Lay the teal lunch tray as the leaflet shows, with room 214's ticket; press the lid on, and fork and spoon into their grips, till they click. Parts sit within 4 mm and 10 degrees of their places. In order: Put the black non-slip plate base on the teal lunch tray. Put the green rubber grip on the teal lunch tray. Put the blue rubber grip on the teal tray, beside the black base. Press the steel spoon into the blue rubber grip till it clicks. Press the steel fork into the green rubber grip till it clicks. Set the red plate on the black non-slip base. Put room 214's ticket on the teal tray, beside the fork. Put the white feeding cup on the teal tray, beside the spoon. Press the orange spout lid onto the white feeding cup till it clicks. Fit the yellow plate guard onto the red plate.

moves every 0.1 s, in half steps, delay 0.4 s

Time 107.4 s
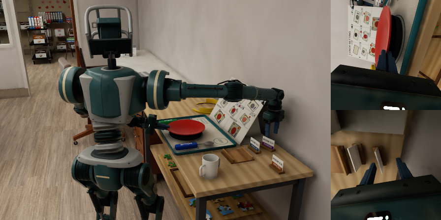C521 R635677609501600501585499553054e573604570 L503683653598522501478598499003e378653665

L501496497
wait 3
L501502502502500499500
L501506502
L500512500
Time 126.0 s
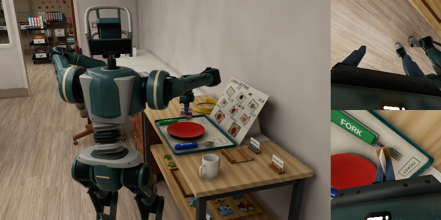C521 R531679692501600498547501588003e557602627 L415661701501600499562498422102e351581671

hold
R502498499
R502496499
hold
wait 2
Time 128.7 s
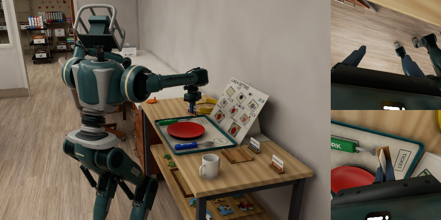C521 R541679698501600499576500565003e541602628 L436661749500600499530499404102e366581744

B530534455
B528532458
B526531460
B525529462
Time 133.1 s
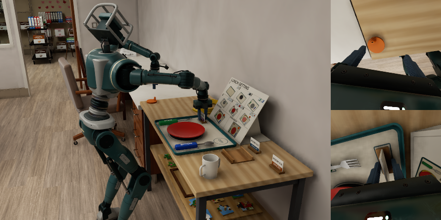C521 R556691699501600498596499527030e526608637 L479661790500600499488499401102e413581814

R500480500
R500458500
R499444496498498501500
R499440481500492500500
R500446460500484500500
R498462426500474500500
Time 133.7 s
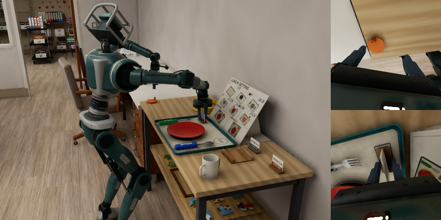C521 R556689699501600498596499527030e526607637 L479661790500600499488499401102e413581814

R496476399498464501540
R495486380498456501540
R495488378500454500540e453492398
R494488376499454503540
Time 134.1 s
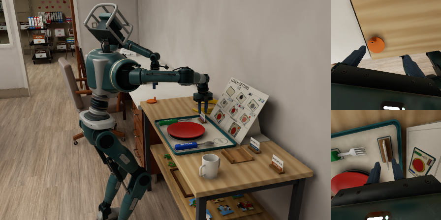C521 R556677694502600498594499533030e525602630 L479661790500600499488499401102e413581814

R494488376499454503540
R495490378498456501540
R495488374498454501534
R494488376498454501500
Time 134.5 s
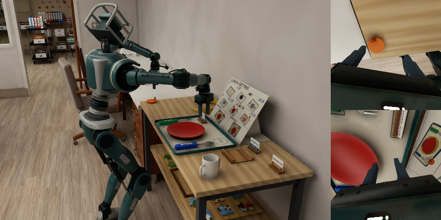C521 R555673670502600498580499560048e517600609 L479661790500600499488499401102e413581814

R494490376500454500500
R494490376500454500500
R493488374498452501500
R495488378498454501500
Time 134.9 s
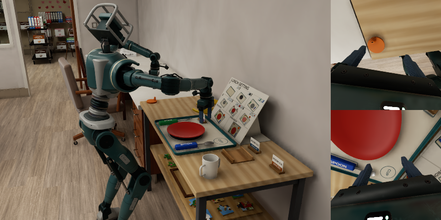C521 R553670643501600498555500583084e503602590 L479661790500600499488499401102e413581814

R495490378498454501500
R492494377498454501500e452518480
R491496375498452501500
R493496379500452500500
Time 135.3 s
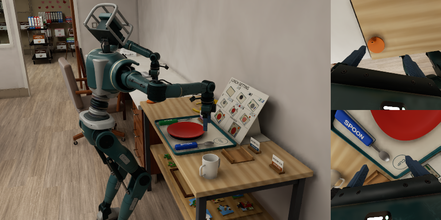C521 R552668616502600499523500597100e487606578 L479661790500600499488499401102e413581814

R493498379500454500500
R494500376500454500500
R495502380498454501500
R495504384498454501500e513504506
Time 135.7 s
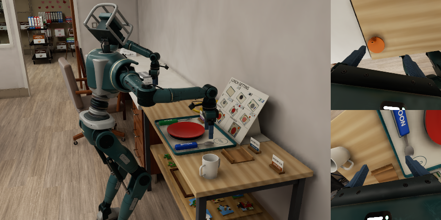C521 R551666590502600499489501599100e477609573 L479661790500600499488499401102e413581814

R494504393499458498500
R497504420499468498500
R500504449498478501500
R502502476
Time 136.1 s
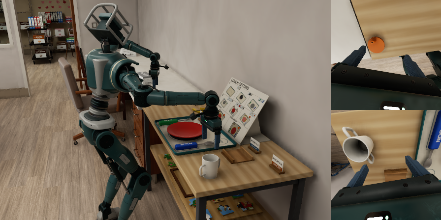C521 R549666563501600500456500590100e474609572 L479661790500600499488499401102e413581814

hold
hold
hold
R499510503
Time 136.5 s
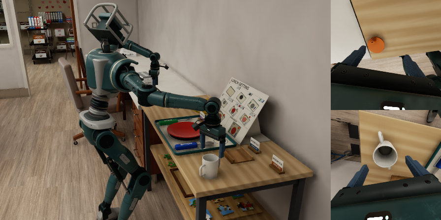C521 R548667544501600501436500577100e479608574 L479661790500600499488499401102e413581814

R497522503
R494540502498500501500
R494552502
R496554501
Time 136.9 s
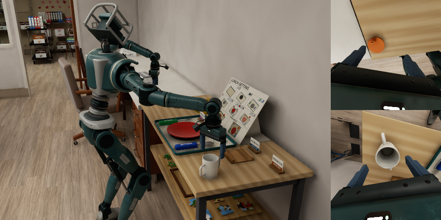C521 R548667544501600500435501576100e479608574 L479661790500600499488499401102e413581814

R498544501
R500530500
R500516500
hold
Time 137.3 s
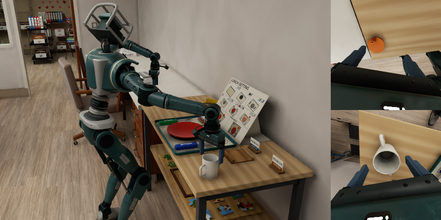C521 R547675544500600499435501576100e479609574 L479661790500600499488499401102e413581814

hold
R501500502500500500495
hold
R500500500
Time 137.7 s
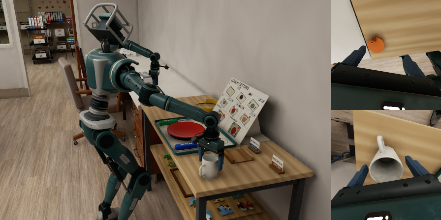C521 R547682544500600499435501576100e480609575 L479661790500600499488499401102e413581814

R500500500500500500495
hold
R500500500500500500495
hold
